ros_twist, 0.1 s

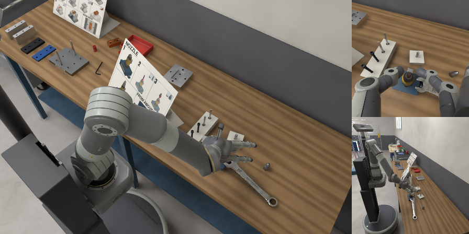R 491 -257 166, 72 21 -67, 32 -95 5, 26, tips 0 -26 175, 30 123 159, 0 24 178, -30 125 157. Base. Camera -120 -546 1237, 43 39 -81, 68 -73 1

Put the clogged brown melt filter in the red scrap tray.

twist: {linear: {x: 0.003, y: 0.007, z: -0.022}, angular: {x: 0.00, y: 0.00, z: 0.00}}
gripper: {position: 0.026}
thumb: {thumb_x: 0.000, thumb_y: 0.000, thumb_z: 0.000}
index: {index_x: 0.000, index_y: 0.000, index_z: 0.000}
middle: {middle_x: 0.000, middle_y: 0.000, middle_z: 0.000}
ring: {ring_x: 0.000, ring_y: 0.000, ring_z: 0.000}
cmd_vel: {linear: {x: 0.000, y: 0.000}, angular: {z: 0.00}}
